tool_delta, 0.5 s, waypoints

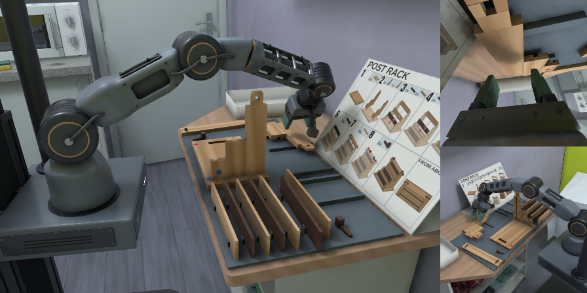R 225 378 987, -14 81 57, -97 0 -24, 60. Base. Camera 457, -1 42 91, 100 2 0

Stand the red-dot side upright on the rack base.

R524499532501500501499 B500500500
